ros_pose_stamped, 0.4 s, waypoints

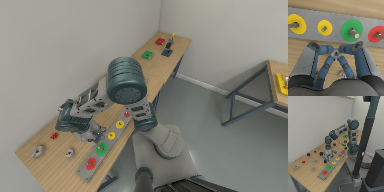R 196 399 78, 1 1 -100, -16 99 1, 25, tips 0 -22 156, 23 0 156, 0 22 156, -22 0 156. Base. Head -12 56. Camera 9 148 688, 54 -12 -83, -21 -98 0
pose: {position: {x: 0.1958, y: 0.3989, z: 0.0775}, orientation: {x: -0.078, y: 0.997, z: 0.007, w: 0.005}}
gripper: {position: 0.0251}
thumb: {thumb_x: 0.0000, thumb_y: -0.0216, thumb_z: 0.1565}
index: {index_x: 0.0227, index_y: 0.0000, index_z: 0.1563}
middle: {middle_x: 0.0000, middle_y: 0.0225, middle_z: 0.1565}
ring: {ring_x: -0.0217, ring_y: 0.0000, ring_z: 0.1560}
base: {forward: 0.0000, left: 0.0000, turn_left: 0.000}
head: {pan: -0.215, tilt: 0.979}

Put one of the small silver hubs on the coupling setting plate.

pose: {position: {x: 0.1900, y: 0.3331, z: 0.0722}, orientation: {x: -0.025, y: 1.000, z: 0.001, w: 0.001}}
gripper: {position: 0.0105}
thumb: {thumb_x: 0.0000, thumb_y: -0.0157, thumb_z: 0.1542}
index: {index_x: 0.0129, index_y: 0.0000, index_z: 0.1521}
middle: {middle_x: 0.0000, middle_y: 0.0119, middle_z: 0.1522}
ring: {ring_x: -0.0126, ring_y: 0.0000, ring_z: 0.1520}
head: {pan: -0.212, tilt: 0.976}
